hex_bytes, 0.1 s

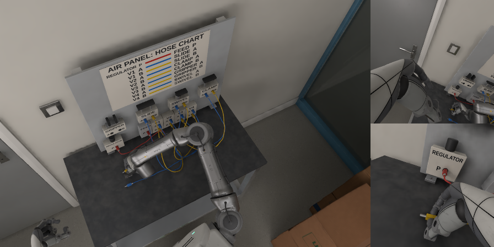R -274 1595 625, -30 94 -15, -39 2 92, 0, tips 18 39 121, 19 64 122, 7 47 72, -11 45 64. L -407 1150 244, 50 59 64, 82 -8 -57, 13, tips 16 -30 122, 18 -72 123, 7 -47 80, -11 -43 71. Base. Camera 1598, 2 87 50, 100 -2 0

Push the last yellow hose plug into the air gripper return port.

8027FD7F5800800800FF58008008008008008008008008008007FF80C800800800800800800DFD800800800800800800800800800800800800800800800
